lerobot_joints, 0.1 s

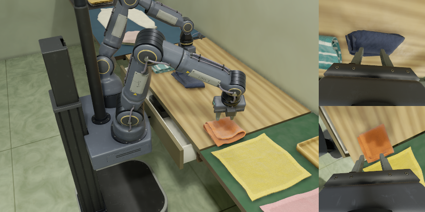R joints 20 9 -10 98 6 66 -103, 397 -367 268, 13 35 -93, 94 -35 0, 45. L joints -20 32 -13 92 -11 59 16, 495 148 222, 1 -7 -100, 3 -100 7, 49. Torso joints 420. Base. Camera -193 -1171 1032, 30 75 -59, 92 -39 -4
{"right_j1.pos": 20.5, "right_j2.pos": 8.8, "right_j3.pos": -9.8, "right_j4.pos": 98.5, "right_j5.pos": 6.3, "right_j6.pos": 66.5, "right_j7.pos": -103.3, "right_grip.pos": 41, "left_j1.pos": -20.1, "left_j2.pos": 32.1, "left_j3.pos": -13.1, "left_j4.pos": 91.7, "left_j5.pos": -10.6, "left_j6.pos": 58.9, "left_j7.pos": 16.0, "left_grip.pos": 44, "t1.pos": 419.6, "forward.pos": 0.0, "left.pos": 0.0, "turn_left.pos": 0.0}

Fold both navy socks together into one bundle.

{"right_j1.pos": 20.5, "right_j2.pos": 8.8, "right_j3.pos": -9.8, "right_j4.pos": 98.5, "right_j5.pos": 6.3, "right_j6.pos": 66.5, "right_j7.pos": -103.3, "right_grip.pos": 41, "left_j1.pos": -28.0, "left_j2.pos": 38.6, "left_j3.pos": -13.3, "left_j4.pos": 87.5, "left_j5.pos": -15.6, "left_j6.pos": 61.6, "left_j7.pos": 21.4, "left_grip.pos": 44, "t1.pos": 419.6, "forward.pos": -0.1, "left.pos": 0.2, "turn_left.pos": 0.0}
